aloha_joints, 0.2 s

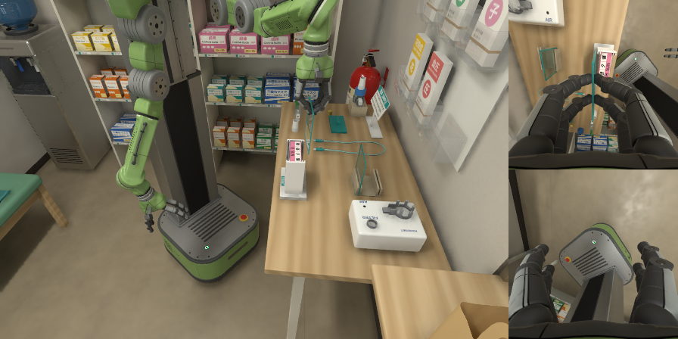R joints 74 -28 28 42 33 -63 59, 160 -271 605, 17 23 -96, -58 -76 -29, 126, tips 18 -74 147, 18 74 147, -18 74 147, -18 -74 147. L joints -16 -5 88 28 53 -141 111, 523 81 1081, 3 2 -100, -75 -66 -4, 0, tips 19 6 146, 18 -7 146, -18 -6 146, -18 7 146. Torso joints 825. Base. Camera 936 -561 1508, -54 53 -66, 72 69 -3
[-0.276, -0.090, 1.530, 0.492, 0.928, -2.467, 1.941, 0.00, 0.019, 0.006, 0.146, 0.018, -0.007, 0.146, -0.018, -0.006, 0.146, -0.018, 0.007, 0.146, 1.297, -0.486, 0.488, 0.739, 0.584, -1.104, 1.027, 1.00, 0.018, -0.074, 0.147, 0.018, 0.074, 0.147, -0.018, 0.074, 0.147, -0.018, -0.074, 0.147, 0.825, 0.000, 0.000, 0.000]

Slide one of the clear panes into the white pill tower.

[-0.280, -0.078, 1.522, 0.486, 0.925, -2.465, 1.943, 0.00, 0.019, -0.011, 0.137, 0.018, 0.015, 0.133, -0.018, 0.019, 0.132, -0.018, -0.017, 0.132, 1.292, -0.478, 0.485, 0.732, 0.583, -1.103, 1.033, 1.00, 0.018, -0.074, 0.147, 0.018, 0.074, 0.147, -0.018, 0.074, 0.147, -0.018, -0.074, 0.147, 0.825, -0.015, 0.025, -0.038]
